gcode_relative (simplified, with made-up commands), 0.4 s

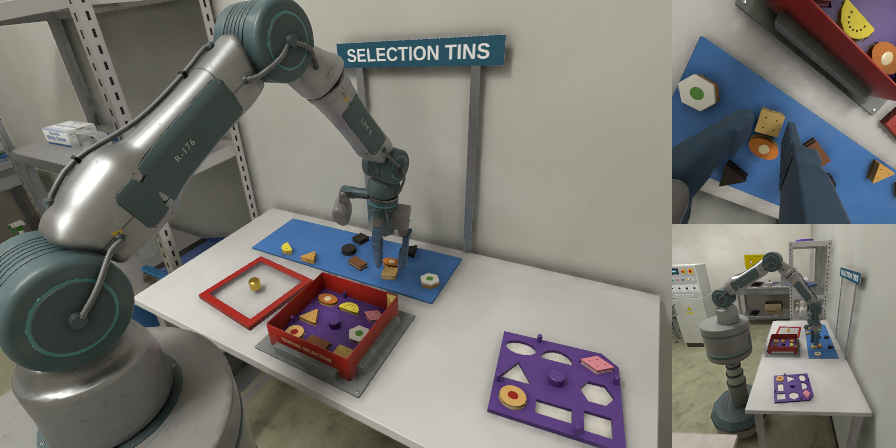R 605 -191 52, -1 9 -100, -9 99 9, 38. Base. Camera -177 -444 611, 80 37 -48, 36 -93 -11

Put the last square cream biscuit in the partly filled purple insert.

G91 G1 X0.9 Y2.2 Z0.5
